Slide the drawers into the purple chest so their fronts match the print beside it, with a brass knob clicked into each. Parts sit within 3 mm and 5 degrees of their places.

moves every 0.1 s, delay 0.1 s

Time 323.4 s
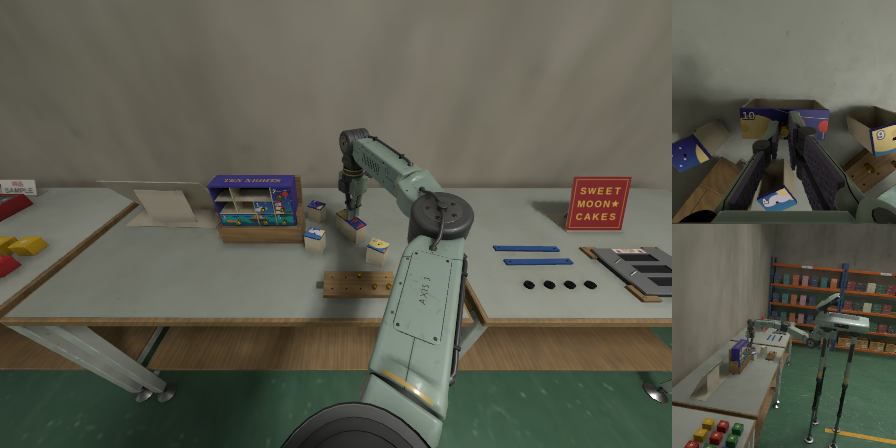C539 R512616408500600500560500420011e542563323 E511539

R500512500e501502500
hold
R500512500
hold
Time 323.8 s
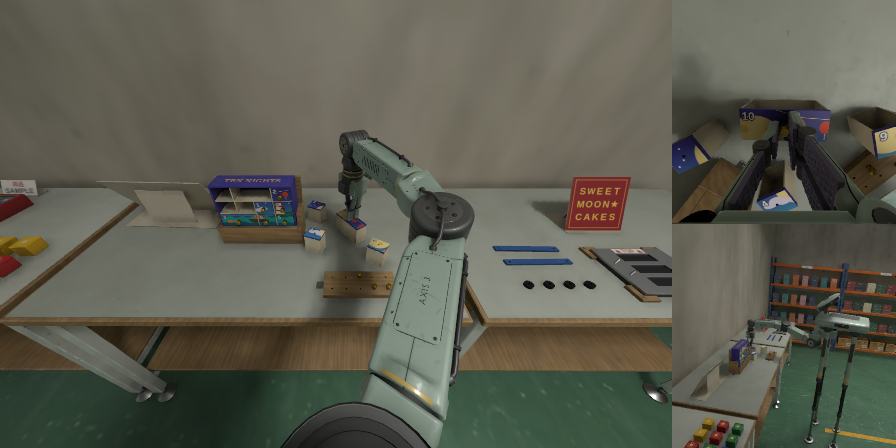C539 R512617409500600501560501420011e542562324 E511539

hold
R500499500
R499485499
R497467497503497500500
R494454492508494500500e513473485
R488445485515491499500e525464473
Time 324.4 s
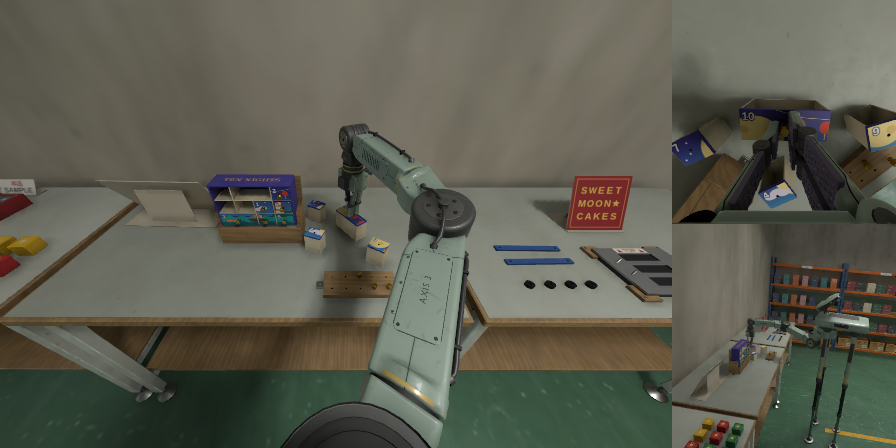C539 R511611408500600502562501421011e542559322 E511539

R481442477519488498500e533470467
R473443469522487497500e535489470
R470446464523487497500e532498474
R469453460522488496500e526502478
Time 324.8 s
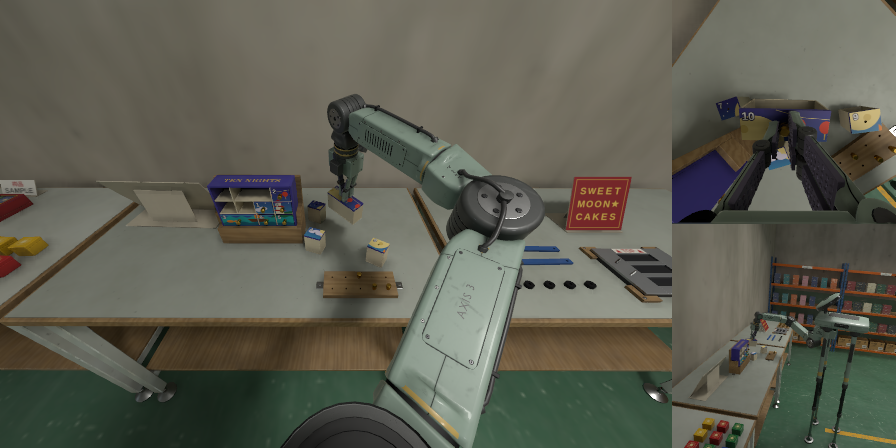C539 R502585398501595532575520437011e557549308 E511539

R469458457522488495500e520496478
R471465456522488493500e517493478
R477472460521489492500e514502486
R485482472516492494500e509507494
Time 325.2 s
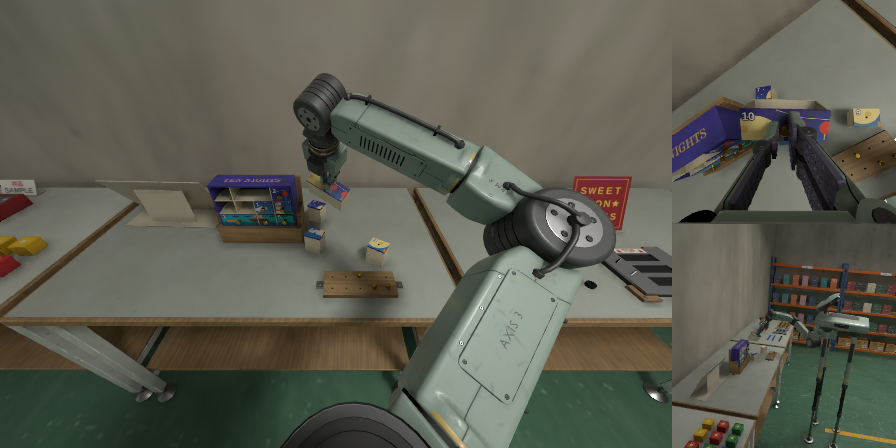C539 R491570382501582557585529456011e563547301 E511539

R492489484510495497500
R496495493505498498500
hold
hold
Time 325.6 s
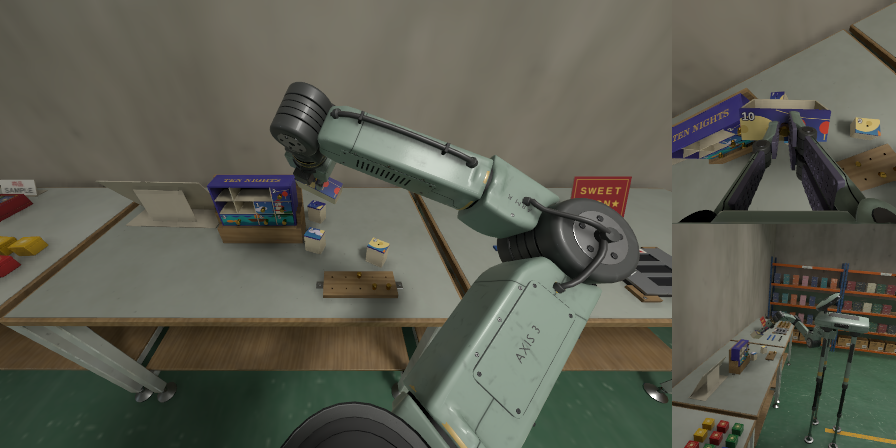C539 R487565374501571571590530468011e566549298 E511539

hold
hold
hold
B498503500
B493509500
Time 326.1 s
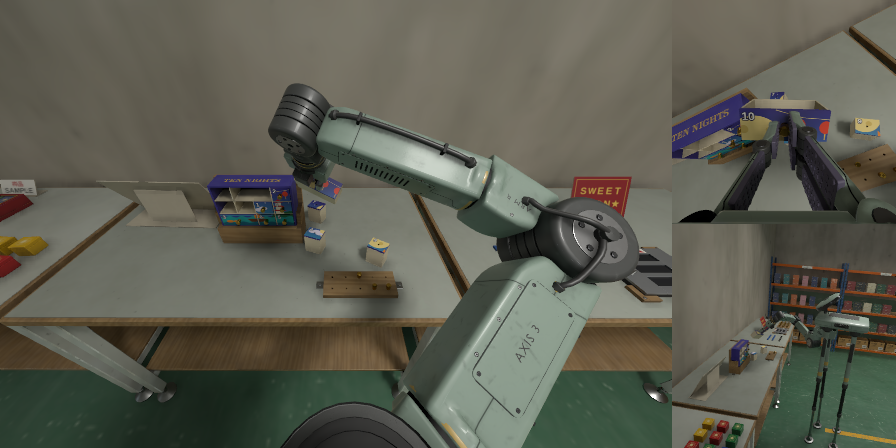C539 R487565374501571571590530468011e565549298 E511539

B486518500
B479527500
B474534500
B471537500
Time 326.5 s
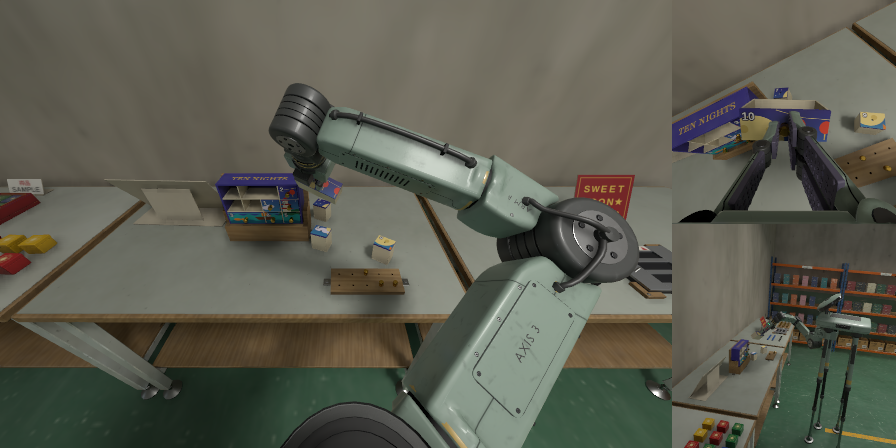C539 R487565374501571570590530468011e565549298 E511539

B471537500
B474533499
B479526499
B485518500
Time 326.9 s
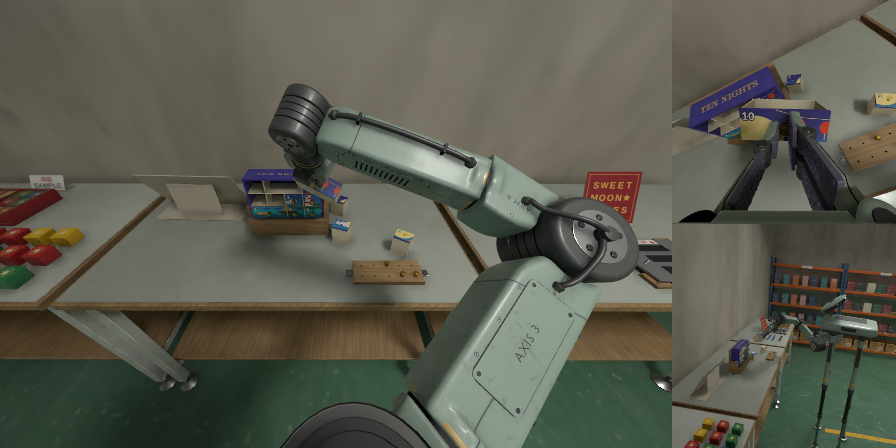C539 R487565374502571571590530468011e566549299 E511539

B493508500
hold
hold
R501500500
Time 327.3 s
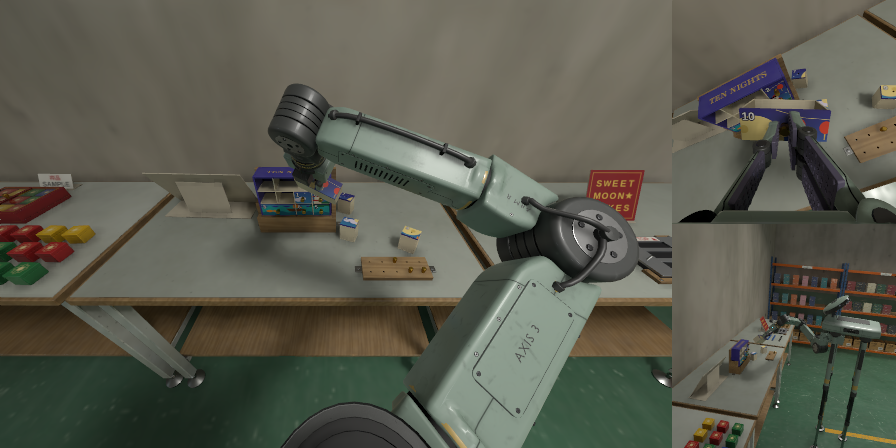C539 R487565374502571571590530468011e566549299 E511539

hold
hold
hold
hold
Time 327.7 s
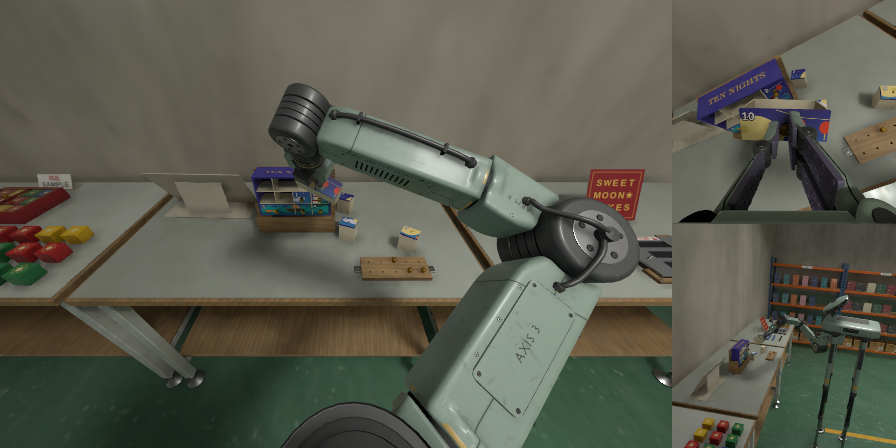C539 R487565374501571571590530468011e566549298 E511539

R497504502504498498500
R493509505509496496500
R485519509515494493500
R477527510519493490500
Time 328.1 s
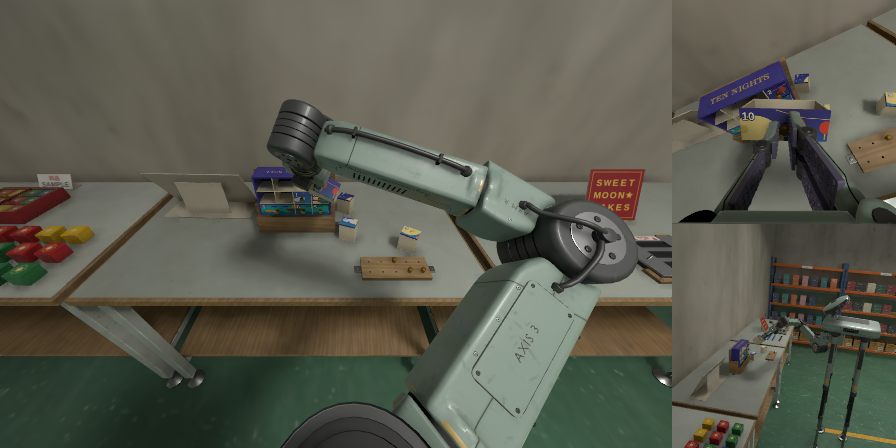C539 R485567375502565576592529474011e566549298 E511539

R468533506522493488500
R462533501523493488500
R460534498523494488500
R463533499523495488500
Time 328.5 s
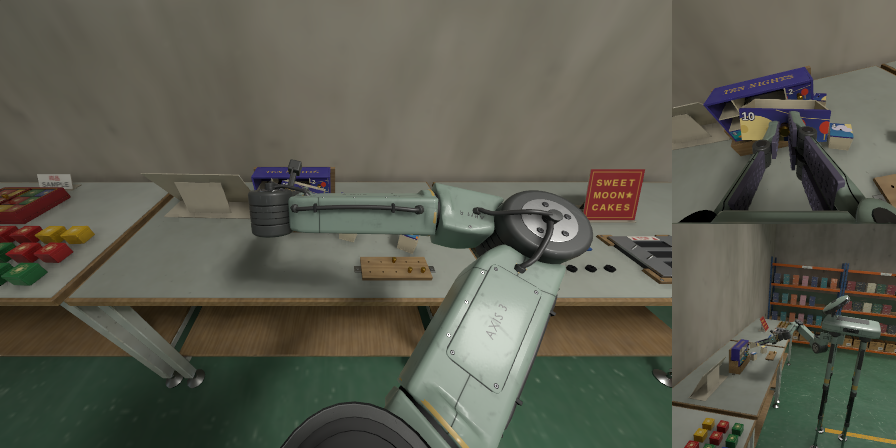C539 R472580377502538592598518490011e561551305 E511539

R473526506522496487500
R483518513522496487500
R492509515518498490500e483512516
R497503511512499493500e494519510
